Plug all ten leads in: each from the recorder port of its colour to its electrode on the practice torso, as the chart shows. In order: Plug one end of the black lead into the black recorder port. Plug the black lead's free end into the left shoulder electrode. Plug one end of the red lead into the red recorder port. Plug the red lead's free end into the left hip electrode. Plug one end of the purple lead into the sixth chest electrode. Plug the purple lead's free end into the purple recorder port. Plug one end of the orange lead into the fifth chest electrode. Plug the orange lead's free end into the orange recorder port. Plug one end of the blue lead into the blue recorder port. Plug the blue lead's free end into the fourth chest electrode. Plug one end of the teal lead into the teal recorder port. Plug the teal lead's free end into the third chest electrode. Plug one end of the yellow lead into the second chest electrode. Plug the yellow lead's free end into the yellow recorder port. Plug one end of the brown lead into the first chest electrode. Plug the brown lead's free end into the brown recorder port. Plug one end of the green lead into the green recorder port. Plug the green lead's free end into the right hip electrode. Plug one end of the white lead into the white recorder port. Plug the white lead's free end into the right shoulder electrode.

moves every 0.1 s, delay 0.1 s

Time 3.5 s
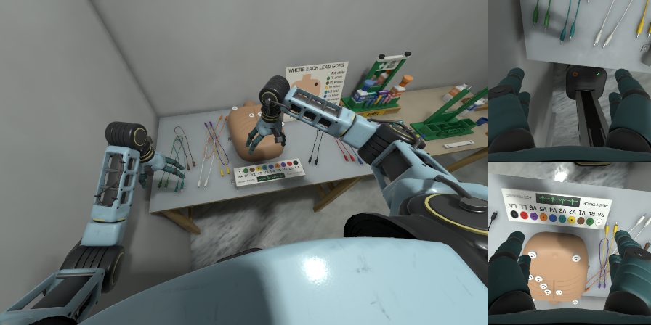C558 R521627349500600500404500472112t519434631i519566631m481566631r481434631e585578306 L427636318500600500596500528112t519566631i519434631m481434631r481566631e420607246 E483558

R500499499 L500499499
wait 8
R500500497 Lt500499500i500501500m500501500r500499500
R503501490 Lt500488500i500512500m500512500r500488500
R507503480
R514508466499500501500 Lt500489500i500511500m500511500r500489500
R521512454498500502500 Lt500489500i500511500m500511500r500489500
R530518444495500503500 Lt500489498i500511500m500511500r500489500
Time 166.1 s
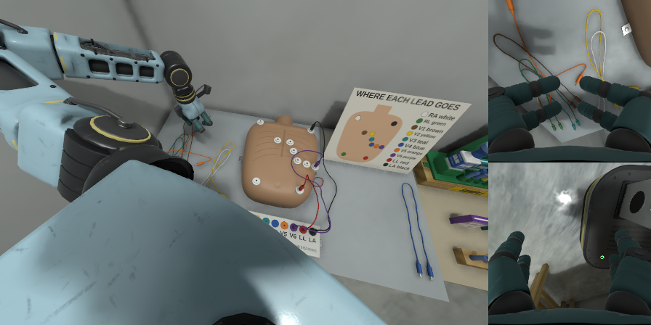C563 R541731165498600496420500560112t519434631i519566631m481566631r481434631e533602159 L459622350503600502574499433020t519518609i519482609m481482609r481518609e406533308 E540562

hold
hold
hold
hold
hold
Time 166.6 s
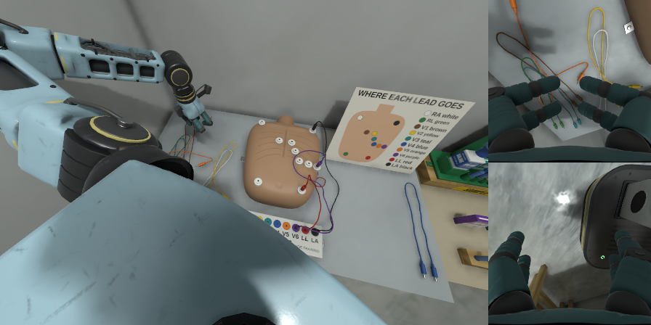C563 R539732165497600497420499560112t519434631i519566631m481566631r481434631e528602160 L458621350501600502574500433020t519518609i519482609m481482609r481518609e401533309 E540562

hold
hold
L502499499
hold
hold
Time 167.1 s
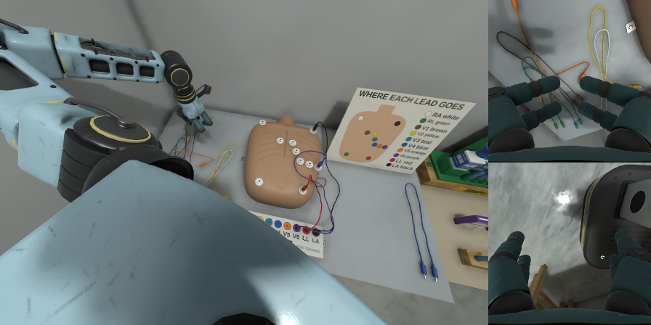C563 R540732165497600497420500560112t519434631i519566631m481566631r481434631e528602160 L458621350501600502574500433020t519518609i519482609m481482609r481518609e402533309 E540562

hold
L501500501500505500500
L501499502500511500500
L501499507500520500500
L500499512500527500500
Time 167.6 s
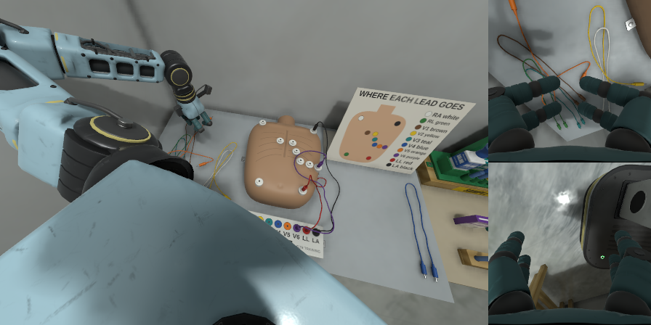C563 R540732165497600497420500560112t519434631i519566631m481566631r481434631e529602160 L458621351502600501570500428020t519518609i519482609m481482609r481518609e402533309 E540562

L501500517500534500500
L502500520500540500500
L504500522500543501500
L505500524501544501500
L506499524501544500500
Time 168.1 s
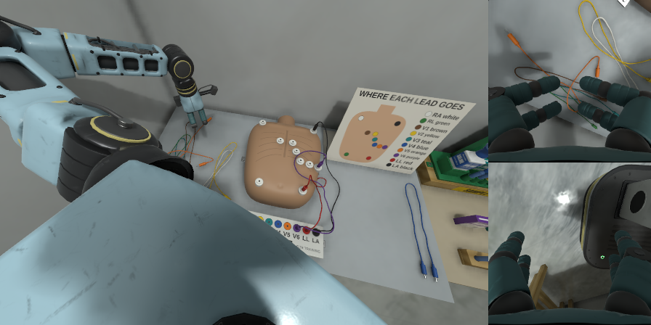C563 R540732165497600497420500560112t519434631i519566631m481566631r481434631e529602160 L459621357502600500529499404020t519518609i519482609m481482609r481518609e403536312 E540562

L506500524501544500500
L505499524500545500500
L504499524500545500500
L502499524500545501500
L500500525501544500500
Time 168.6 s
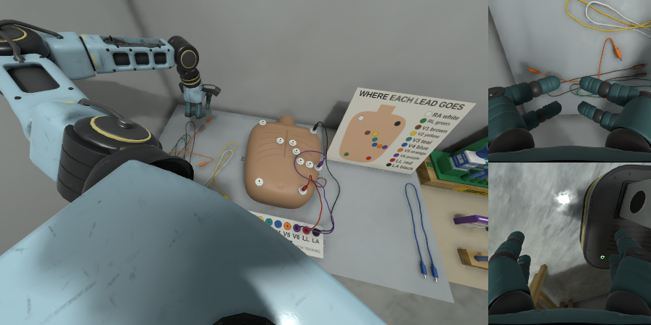C563 R540732165497600497420500560112t519434631i519566631m481566631r481434631e529602160 L460621367502600499470499405020t519518609i519482609m481482609r481518609e406542317 E540562

L498500525501544500500
L495499525501544500500
L493499525501545500500
L490500525501545500500
L489503525501545500500
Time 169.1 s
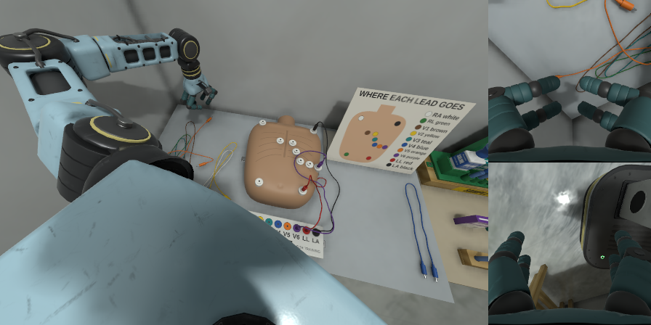C563 R540732165497600496420500560112t519434631i519566631m481566631r481434631e529602160 L459621377501600498422500437020t519518609i519482609m481482609r481518609e410547321 E540562

L488508525501545501500
L489517524501545501500
L490526523501544501500
L493536520501544500500
L495545517501544500500
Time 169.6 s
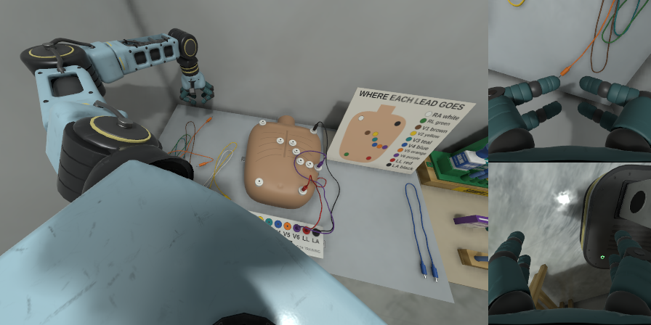C563 R540732165497600496420500560112t519434631i519566631m481566631r481434631e529602160 L454627387500600498400500492020t519518609i519482609m481482609r481518609e414553325 E540562

L497553512501543500500
L498558507501542501500
L500558502501537501500e519524507
L500553500501531501500
L500542499501521501500
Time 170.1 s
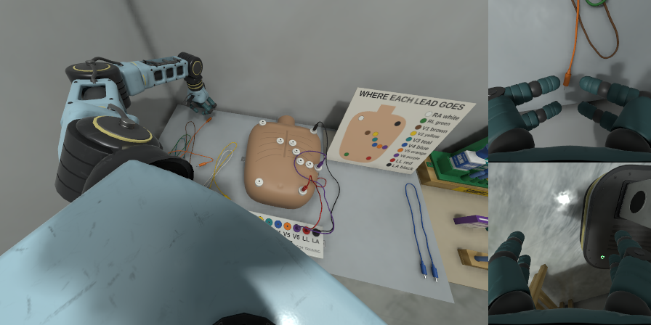C563 R540732165497600496420500560112t519434631i519566631m481566631r481434631e529602160 L453647391499600497411501545020t519518609i519482609m481482609r481518609e421563328 E540562

L500530499501513500500
hold
L501508499
hold
L500501499
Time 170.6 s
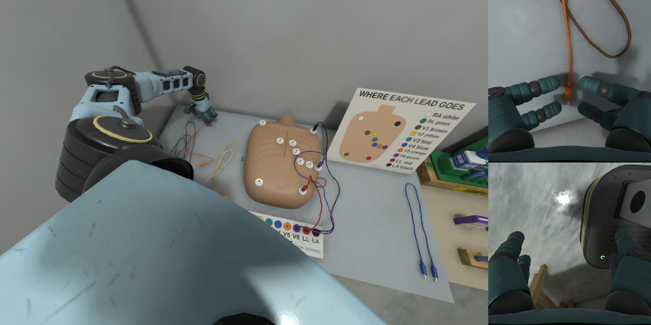C563 R540732165497600496420500560112t519434631i519566631m481566631r481434631e529602160 L453657391499600498419501558020t519518609i519482609m481482609r481518609e426568329 E540562

hold
hold
L500503499501501501500
L500508498501503501500
L500514498501504501500
L500518498501504500500
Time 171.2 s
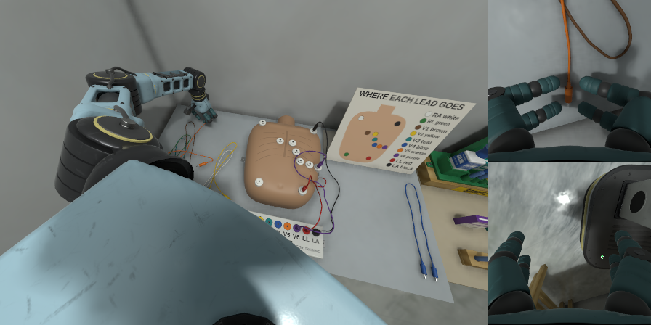C563 R540732165497600496420500560112t519434631i519566631m481566631r481434631e529602160 L453658391499600499419500559020t519518609i519482609m481482609r481518609e426569329 E540562

L501519498
L500517499
L500515499
L500512499
L500508499
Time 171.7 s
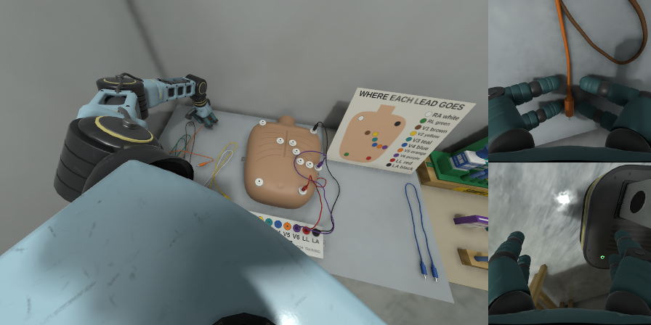C563 R540732165497600496420500560112t519434631i519566631m481566631r481434631e529602160 L453665390499600499421500562020t519518609i519482609m481482609r481518609e429573329 E540562

hold
hold
Lt500495500i500505500m500504500r500495500
Lm500504501
Lm500504501
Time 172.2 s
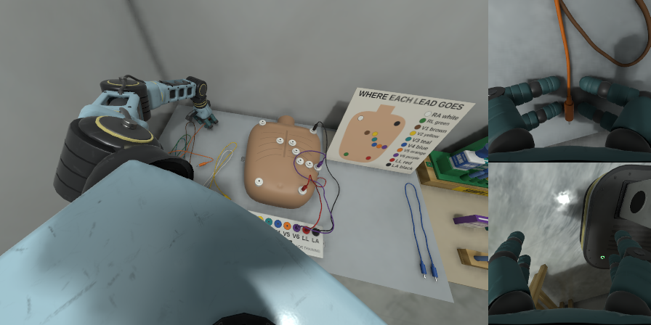C563 R540732165497600497420500560112t519434631i519566631m481566631r481434631e529602161 L453667391499600500421499562018t519517609i519483609m481483608r481518608e429574330 E540562

Lt500496501i500504501m500504501r500496501
Lt500496501i500504501m500504501r500496501
Lt500496501i500504501m500499501r500501501
Lt500495501i500504501
Lt500495500i500505500
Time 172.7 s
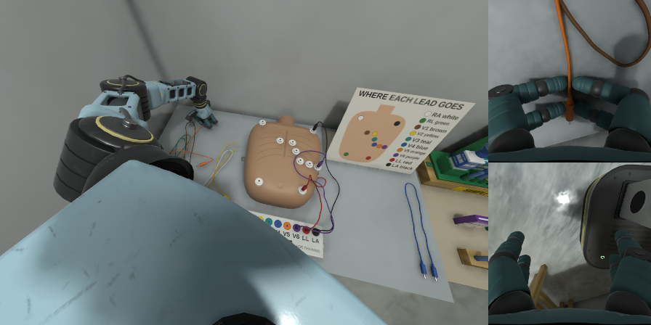C563 R540732165497600497420500560112t519434631i519566631m481566631r481434631e529602161 L453667391499600500421499562004t519510609i519490609m481488608r481512609e429574330 E540562

Lt500495501
Lt500495500i500505500
Lt500499499i500502498m500502499r500498499
Lt500495496i500509494m500509495r500491495
Lt500491492i500514488m500515490r500485490
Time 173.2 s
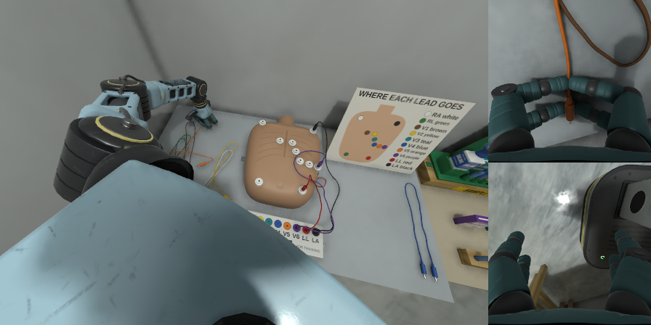C563 R540732165497600497420500560112t519434631i519566631m481566631r481434631e529602161 L453666391499600499421499562000t519506609i519492609m481487608r481514609e429574330 E540562

Lt500490492i500516487m500515489r500485489
hold
Li500514489
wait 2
L501493499
L503482498
L506464498
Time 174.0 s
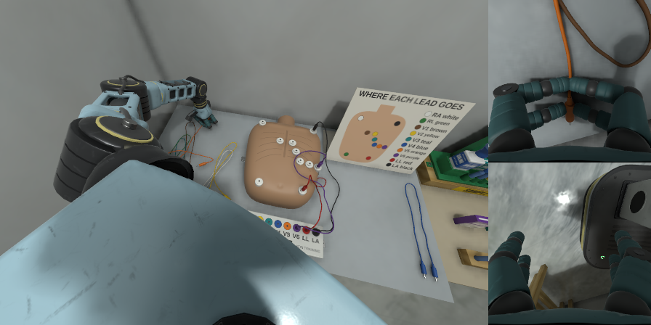C563 R540732165497600497420500560112t519434631i519566631m481566631r481434631e529602160 L453667391499600500421499562000t519505608i519494608m481490607r481511607e429573329 E540562

L510447496
L515434493498501502500
L519426491496500503500
L524422490493499505500
L527421488491497506500
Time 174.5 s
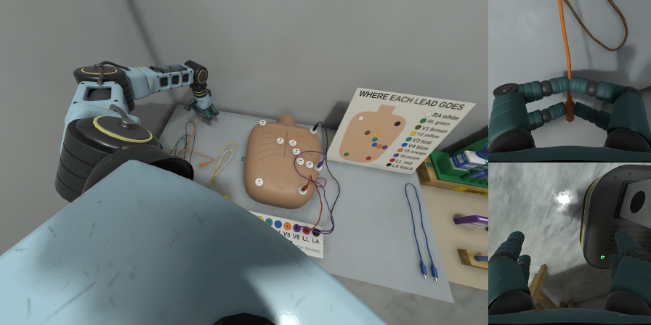C563 R540732165497600497420500560112t519434631i519566631m481566631r481434631e529602160 L457648389497600499422499562000t519505608i519494608m481490607r481511607e422564329 E540562

L532423485491492506500
L537426481492485505500
L542431476493476503500
L546437472495468502500e513493509
L548444470496461501500e512493508
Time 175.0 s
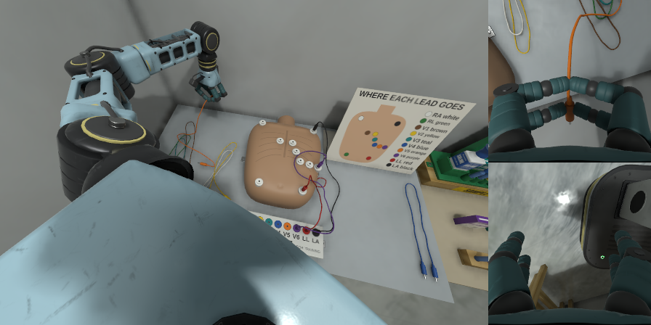C563 R540732165497600496420500560112t519434631i519566631m481566631r481434631e529602160 L469620383492599489414499551000t519505608i519494608m481490607r481511607e424560331 E540562

L548452468497457501500
L547459468496456500500
L546465468494455500500
L544470469492455499500
L544473470490455497500
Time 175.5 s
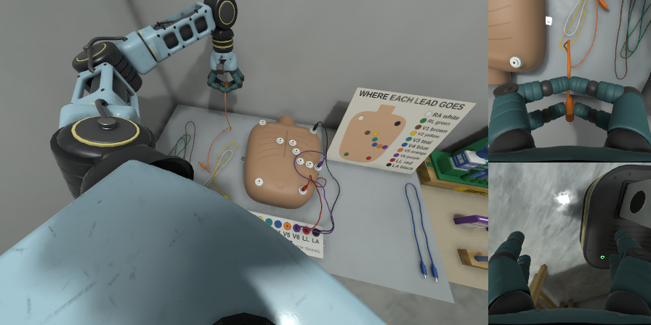C563 R540732165497600496420500560112t519434631i519566631m481566631r481434631e528602160 L487601372499598483400499500000t519505608i519494608m481490607r481511607e428558334 E540562

L543476470488456495500
L542479470486457493500
L541482470484458490500i500514488
L539484471482460487500
L538487471481461483500
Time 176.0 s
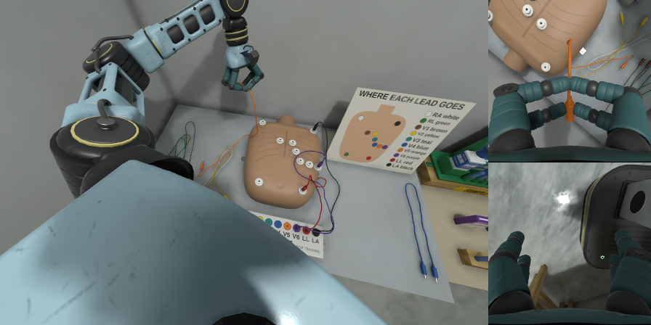C563 R539732165497600496420500560112t519434631i519566631m481566631r481434631e528602160 L503593361518595473416500445000t519505608i519494608m481490607r481511607e431559335 E540562

L537489472481463479500
L537492472482465475500
L536494472483467472500
L536496472485470469500
L535499472487472468500
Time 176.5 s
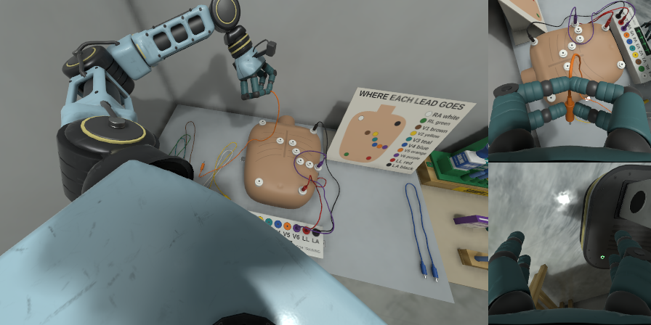C563 R540732165497600496420500560112t519434631i519566631m481566631r481434631e528602160 L519589350555578471452501412000t519505608i519494608m481490607r481511607e422558330 E540562

L536502472490474467500
L536505472492475466500
L538509471494475466500
L540514470496475467500
L542520468498473469500
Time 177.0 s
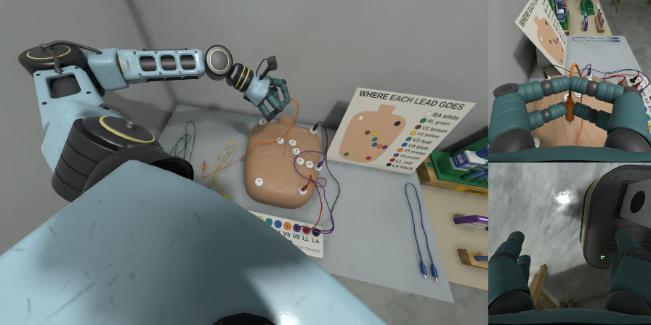C563 R540732165497600496420500560112t519434631i519566631m481566631r481434631e529602160 L534589340589543486484502401000t519505608i519494608m481490607r481511607e413553324 E540562

L545524466501472472500
L546529464502471478500e543571506
L545533464503471485500
L542538466502471491500
L538540468502473495500
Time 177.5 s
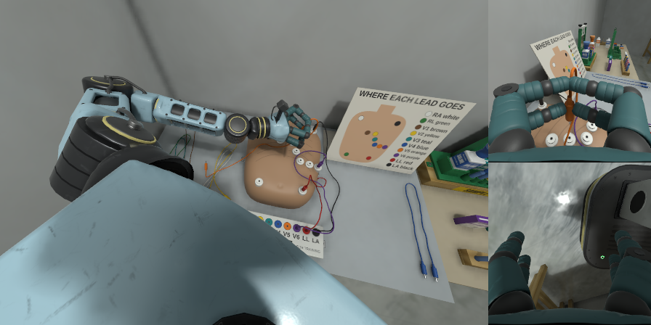C563 R540732165497600496420500560112t519434631i519566631m481566631r481434631e528602160 L551597329598509520520501402000t519505608i519494608m481489608r481511607e424573326 E540562

L531542473501479498500
L524542478500485500500
L515536485
L509529491
L504518495
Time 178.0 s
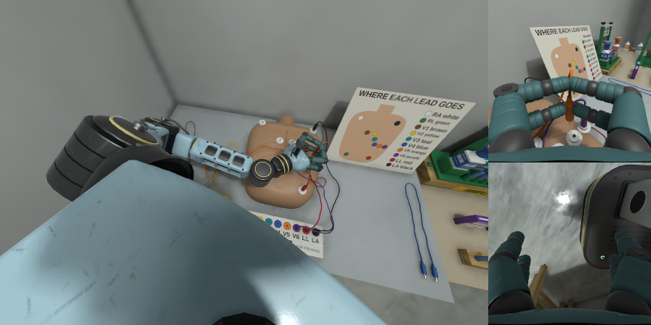C563 R539732165497600497420500560112t519434631i519566631m481566631r481434631e528602160 L563612320589504545545501411000t519505608i519494608m481489608r481510607e442597318 E540562

hold
L500504499
hold
hold
hold
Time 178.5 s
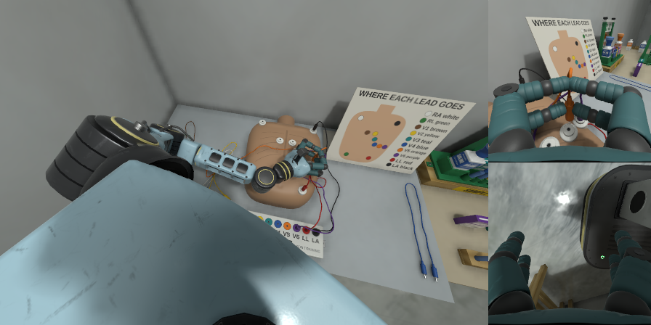C563 R539732165497600497420500560112t519434631i519566631m481566631r481434631e528602160 L564617319589505546546501411000t519505608i519494608m481489608r481510607e444599316 E540562

hold
hold
hold
L499500501
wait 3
L501502500500500501500
L501505500500500502500
L502507500
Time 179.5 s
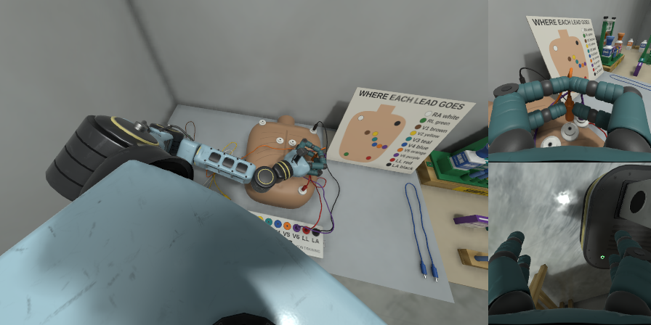C563 R539732165497600497420500560112t519434631i519566631m481566631r481434631e528602160 L564618319589505546546501411000t519505608i519494608m481489608r481510607e443599316 E540562

L501509501500500502500
L501508500500500502500
L500507500
L500506500
L500506500
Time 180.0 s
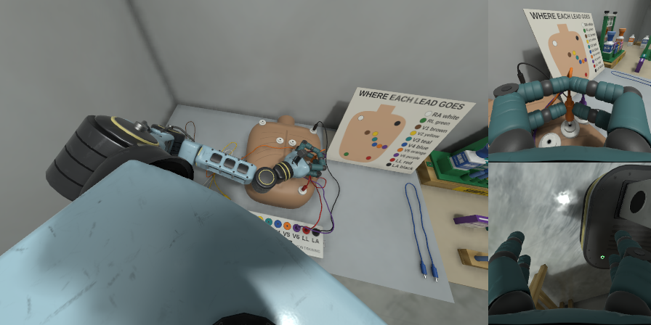C563 R539732165497600497420500560112t519434631i519566631m481566631r481434631e528602160 L564621319589507546546502411000t519505608i519494608m481489608r481510607e444599316 E540562

hold
hold
hold
hold
L499502500
L498504499
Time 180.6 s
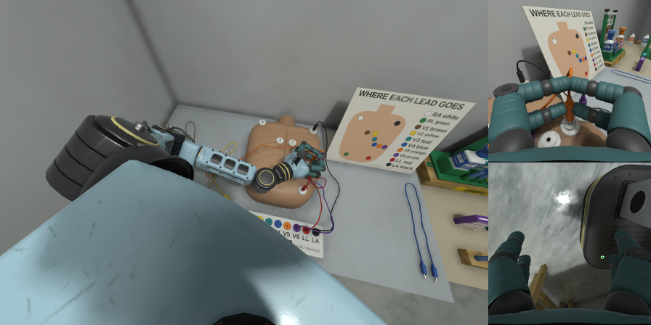C563 R539732165497600497420500560112t519434631i519566631m481566631r481434631e528602160 L564622319589508546546502411000t519505608i519494608m481489608r481510607e444600316 E540562

L497506498
L497507499
L498508499
L499508500
L500509500
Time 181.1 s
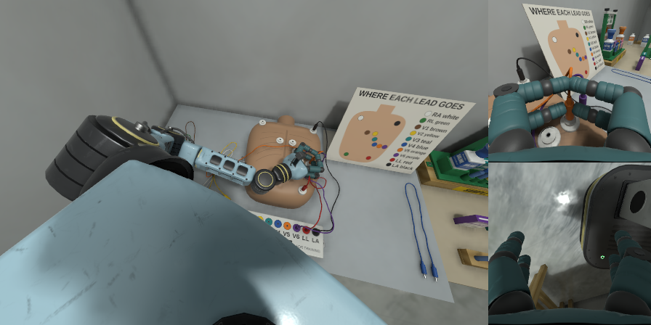C563 R540732165497600497420500560112t519434631i519566631m481566631r481434631e528602160 L563623319589507546546502411000t519505608i519494608m481489608r481510607e444600315 E540562

L500509500
L500510500
hold
hold
hold
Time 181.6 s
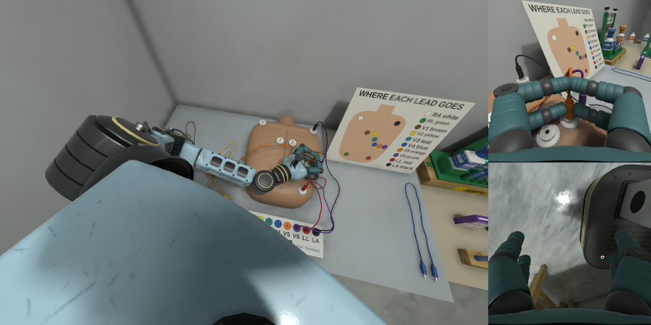C563 R540732165497600497420500560112t519434631i519566631m481566631r481434631e529602160 L564625319589507546546503411000t519505608i519494608m481489608r481510607e444600315 E540562

L500502501
L500500501t500494494i500511490m500511491r500490492
L500499501t500503499i500501497m500503497r500498498
L499499500t500511501i500490500m500495500r500506501
L495499498t500513502i500487501m500493501r500508502
L491499495t500512502i500487502m500492502r500508503
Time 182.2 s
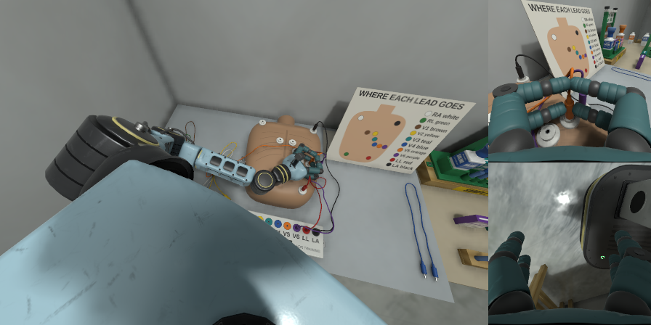C563 R539732165497600497420500560112t519434631i519566631m481566631r481434631e528602160 L563624319589508546546502411000t519509607i519493607m481488608r481511607e444600315 E540562

L486497493t500506501i500493502m500495502r500505502e490495502
L484493491t500501500i500498501m500498501r500502501
L487480493
L493465496
L497449499500502499500
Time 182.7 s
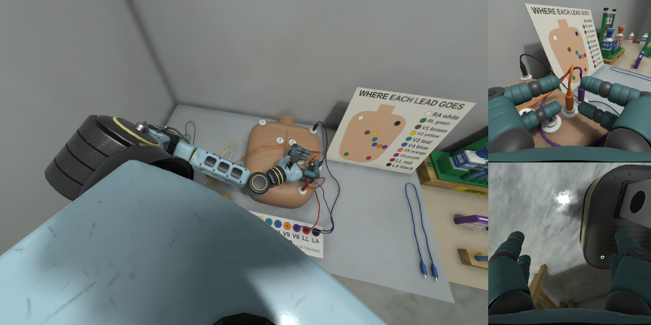C563 R539732165497600497420500560112t519434631i519566631m481566631r481434631e528602160 L559622316589508546546502411021t519519609i519482609m481481609r481518609e440599315 E540562

L500438501500505499500
L503436502499507499500
L507441504499508499500
L512459505499504499500
L514478507499499499500e515496509
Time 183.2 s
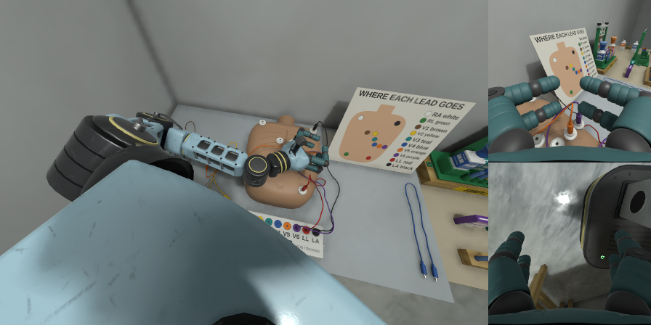C563 R540732165497600497420500560112t519434631i519566631m481566631r481434631e528602160 L559601317591508541541501409020t519518609i519482609m481481609r481518609e438592322 E540562

L513496506499495499500
L510507504499493499500
L505511501500494500500
L502510500
L500507500
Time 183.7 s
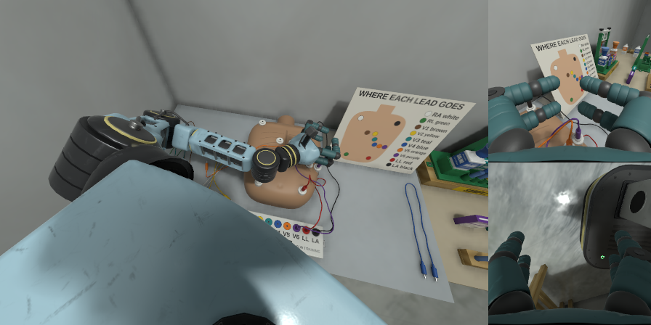C563 R539732165497600497420500560112t519434631i519566631m481566631r481434631e528602160 L563598319589507544545500410020t519518609i519482609m481482609r481518609e443593322 E540562

hold
hold
hold
hold
hold
B502495500
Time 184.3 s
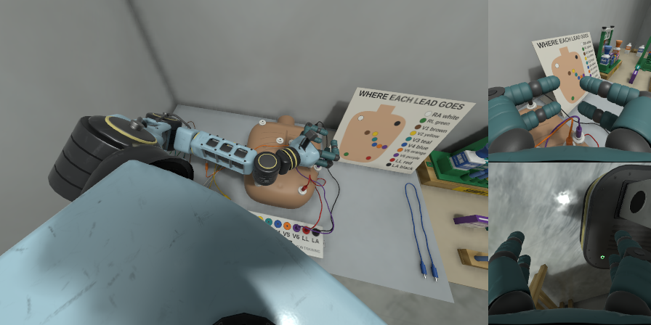C563 R539732165497600497420500560112t519434631i519566631m481566631r481434631e528602160 L563600319589507546546500411020t519518609i519482609m481481609r481518609e443594322 E540562

B505486500
B509475500
B512465500
B515456500
B517448499
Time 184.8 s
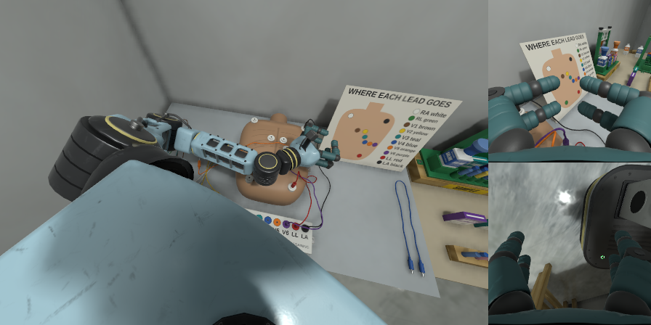C563 R540732165497600496420500560112t519434631i519566631m481566631r481434631e527602161 L564600319589507546546500411020t519518609i519482609m481481609r481518609e442594322 E540562

B520442499
B521438500
B522435500
B523434499
B523434499
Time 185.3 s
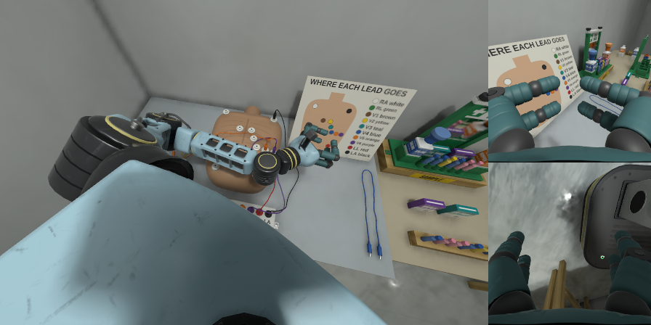C563 R540732165497600496420500560112t519434631i519566631m481566631r481434631e525602161 L563600319589507546546500411020t519518609i519482609m481481609r481518609e440594323 E540562

B522437500
B520441500
B518447500
B515455500
B512464500
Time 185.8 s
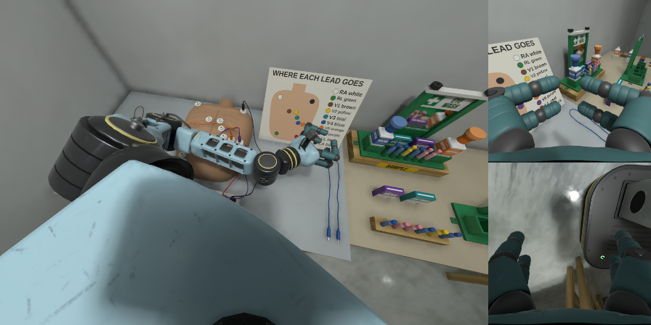C563 R539732165497600497420499560112t519434631i519566631m481566631r481434631e525602161 L563600319588508546546500411020t519518609i519482609m481481609r481518609e440594323 E540562

B509473499
B506483499
hold
hold
hold
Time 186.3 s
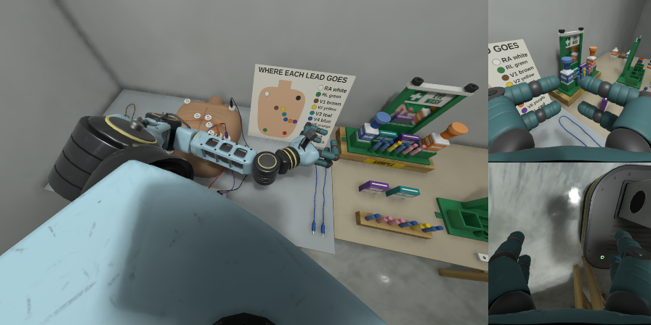C563 R539732166497600497420499560112t519434631i519566631m481566631r481434631e527602161 L563600319588508546546500411020t519518609i519482609m481482609r481518609e442594322 E540562

hold
hold
hold
L500498500
L498496501500502499500
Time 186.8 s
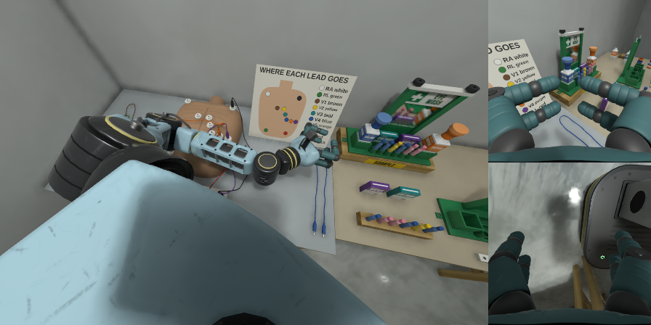C563 R539732165497600497420500560112t519434631i519566631m481566631r481434631e528602160 L563600319589508546546500411020t519518609i519482609m481482609r481518609e443594322 E540562

L490495503501506497500
L480496506502510495500
L465498511503513493500
L453500516504515491500
L447500518504515491500
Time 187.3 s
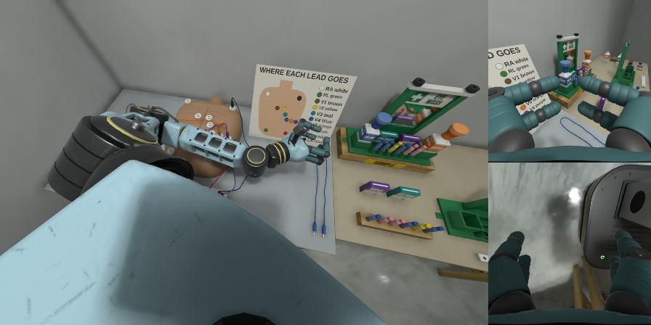C563 R539732165497600497420500560112t519434631i519566631m481566631r481434631e528602160 L557598321593502537537500407020t519518609i519482609m481482609r481518609e435589323 E540562

L447502518503514491500
L447502519503513492500
L446503522502513493500
L441501526501513497500
L435501530500513501500
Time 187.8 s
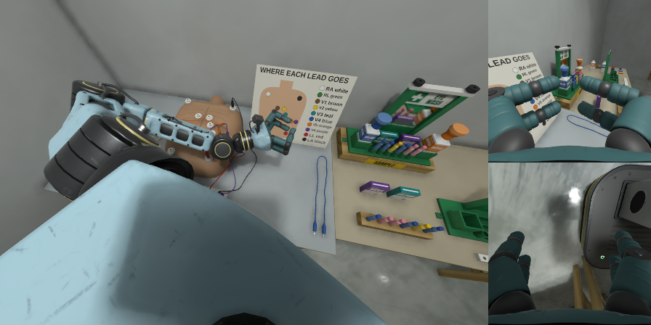C563 R540732165497600497420500560112t519434631i519566631m481566631r481434631e529602160 L536598329597490521521500402020t519518609i519482609m481482609r481518609e416571322 E540562

L431499533499513507500
L428498536499512513500
L427497536498511519500
L426497536498509524500
L426496535499508528500e501428479
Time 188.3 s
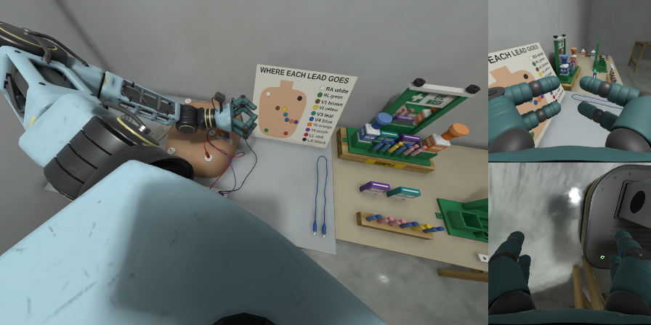C563 R540732165497600497420500560112t519434631i519566631m481566631r481434631e529602160 L510598342600504505505500400020t519518609i519482609m481482609r481518609e408543319 E540562

L425496533499507532500e508431479
L425495530500505535500e518432481
L424495526500504538500e527434483
L423495522500503541500
L423495518501502542500
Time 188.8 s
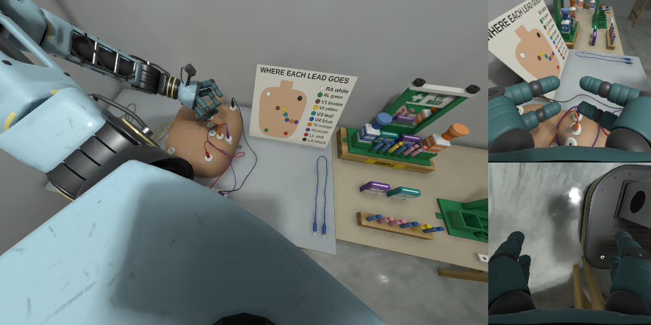C563 R540732165497600497420500560112t519434631i519566631m481566631r481434631e529602160 L480598354589545498498500400020t519518609i519482609m481482609r481518609e411516311 E540562

L423496515501501543500
L423496511501501542500e542459492
L422497507501500541500e537468493
L421499505501500540500e529477494
L420503502501500537500e519486496
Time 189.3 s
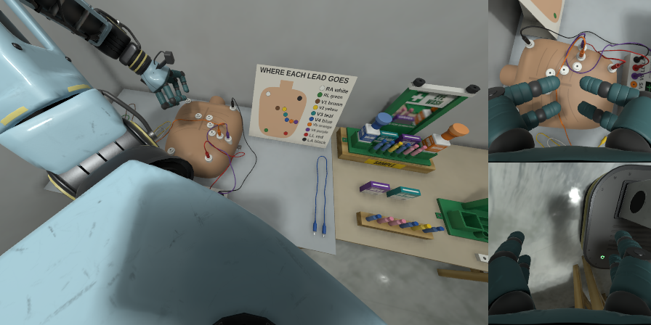C563 R540732165497600497420500560112t519434631i519566631m481566631r481434631e529602160 L449598359553585498497500400020t519518609i519482609m481482609r481518609e426498307 E540562

L420507501501500534500e511494500
L421512500501500528500e504502505
L421516499500500523500e497509511
L422521500500500518500
L423526501500500514500
